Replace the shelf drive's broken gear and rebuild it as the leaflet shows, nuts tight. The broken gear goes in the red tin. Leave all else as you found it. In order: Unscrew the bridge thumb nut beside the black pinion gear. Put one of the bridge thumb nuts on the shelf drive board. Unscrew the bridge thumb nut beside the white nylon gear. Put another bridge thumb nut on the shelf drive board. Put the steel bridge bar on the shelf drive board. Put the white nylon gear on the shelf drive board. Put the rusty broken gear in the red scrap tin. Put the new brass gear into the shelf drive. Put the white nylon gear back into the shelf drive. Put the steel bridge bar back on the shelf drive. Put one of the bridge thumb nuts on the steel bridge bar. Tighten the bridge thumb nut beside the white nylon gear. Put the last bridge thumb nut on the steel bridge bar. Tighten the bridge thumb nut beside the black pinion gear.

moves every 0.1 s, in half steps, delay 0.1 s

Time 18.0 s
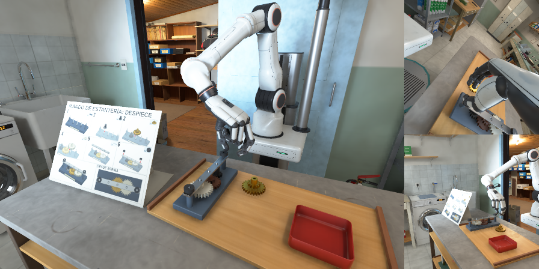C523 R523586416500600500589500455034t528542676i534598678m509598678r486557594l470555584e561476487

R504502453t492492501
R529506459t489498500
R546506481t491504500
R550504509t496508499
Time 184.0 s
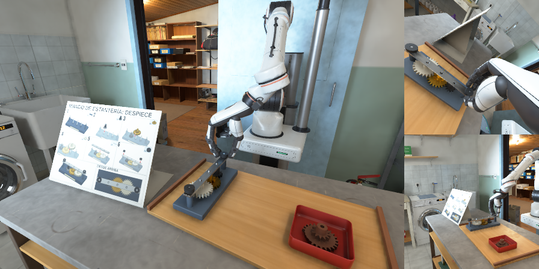C523 R517589415500600500409500541024t521543677i534588678m509589678r486557594l470555584e577474491

R501498502500506500500t500500499i500499500m500496500r500501500l500501500
R500500500500510500500t501508498i499494499m500494499r500500499l500500499
R498500501500522500500t501515496i499491498m500493498r500500496l500501497
R498500501500536500500t502522494i498488496m499491496l501501496
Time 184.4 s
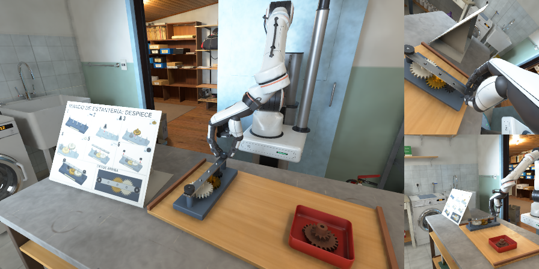C523 R517589415500600500412500548021t521545676i534587678m509587678r486557592l470556583e577474490

R500498500500554500500t503519495i498490497m499493497r500500496l501501496
R498498501502566499500t504520494i498490497m499492497r500500496l501501497
R498500501502568499500r500501496l500501497
R498500501502562499500t505520494r500501496l500501497
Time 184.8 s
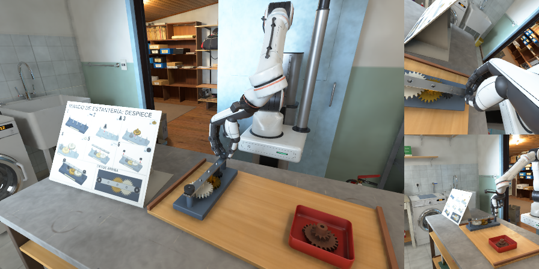C523 R516588415500600500439500579019t519546676i534586678m508586677r486557586l470557578e573476480

R500498503502538499500r499501496l500501497
hold
R500500503499502498500t508519494m500492496r499501497l500501497
hold
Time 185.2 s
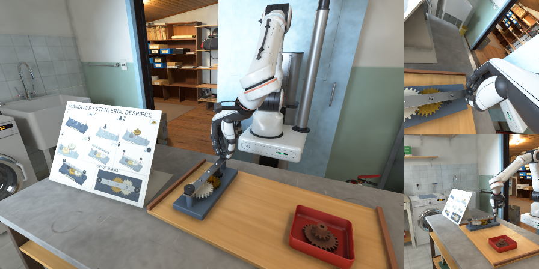C523 R516589415500600501459499591018t518546676i534586678m508586677r486558582l469559575e569479473

Ri497489496r500502498
R500498503t506515496i498492497m500494497
R500496503500498500500t502505499i499497499m500498499r500500501
R500494503500496500500t500499500i500501500m500501500r500499501l500500501
R500494503500496500500t500499500i500501500m500501500
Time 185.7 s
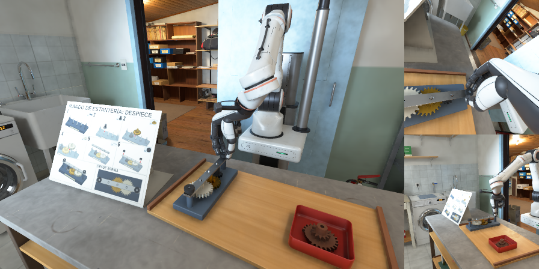C523 R516588415500600500458500591019t518546676i534586678m508586677r486560580l469559573e569479473

R501494502500494500500t500499500i500502500m500502500
R501496502500484500500t500498500i500502500m500502500
R500498503498474501500t501494500i500507500m500506500r500499502l501499501
R500498503498458501500t502494500m500506500r500497504l500500504
